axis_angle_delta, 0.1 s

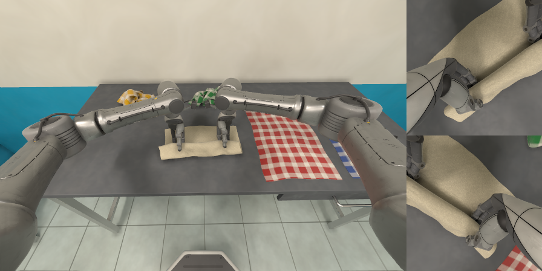R 580 -87 833, -71 -6 -70, 70 6 -72, 29, tips 15 28 135, 25 72 135, 6 72 135, -12 71 132. L 564 99 832, -72 -6 -69, -69 -6 72, 26, tips 15 -29 135, 25 -71 135, 6 -72 136, -11 -73 131. Base. Head 0 48. Camera 136 0 1387, 67 0 -75, 0 -100 0

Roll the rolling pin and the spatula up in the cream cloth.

right position: -0.8 -0.1 -0.1; rotation: -0.26 0.69 -0.67 0.1; gripper: 1.4; thumb: 0.1 1.3 -0.2; index: -0.1 -0.7 -0.2; middle: 0.0 -0.2 0.0; ring: 0.0 -0.3 -0.1
left position: -0.8 -0.1 -0.2; rotation: 0.31 0.73 0.61 0.1; gripper: 1.2; thumb: 0.1 -1.4 -0.3; index: -0.1 0.6 -0.2; middle: 0.1 0.4 -0.2; ring: 0.0 0.1 0.0
base: 0.0 0.0 0.0
head: -0.1 0.0
